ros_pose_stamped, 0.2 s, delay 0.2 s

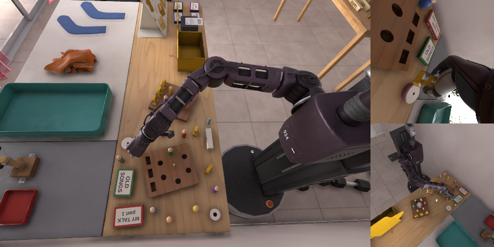R 695 -90 92, 45 -40 -80, 49 86 -15, 18, tips 13 18 104, 12 59 105, 6 38 53, -8 36 47, -18 35 42. Camera 554 181 775, -10 -46 -88, -99 14 4
pose: {position: {x: 0.6948, y: -0.0898, z: 0.0922}, orientation: {x: 0.221, y: 0.922, z: -0.147, w: 0.281}}
gripper: {position: 0.0183}
thumb: {thumb_x: 0.0126, thumb_y: 0.0176, thumb_z: 0.1043}
index: {index_x: 0.0120, index_y: 0.0590, index_z: 0.1050}
middle: {middle_x: 0.0057, middle_y: 0.0382, middle_z: 0.0526}
ring: {ring_x: -0.0081, ring_y: 0.0357, ring_z: 0.0468}
little: {little_x: -0.0184, little_y: 0.0348, little_z: 0.0423}

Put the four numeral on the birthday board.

pose: {position: {x: 0.6742, y: -0.0736, z: 0.0973}, orientation: {x: 0.097, y: 0.929, z: -0.077, w: 0.348}}
gripper: {position: 0.0029}
thumb: {thumb_x: 0.0139, thumb_y: 0.0316, thumb_z: 0.1013}
index: {index_x: 0.0139, index_y: 0.0455, index_z: 0.1014}
middle: {middle_x: 0.0057, middle_y: 0.0382, middle_z: 0.0525}
ring: {ring_x: -0.0082, ring_y: 0.0359, ring_z: 0.0466}
little: {little_x: -0.0182, little_y: 0.0348, little_z: 0.0423}
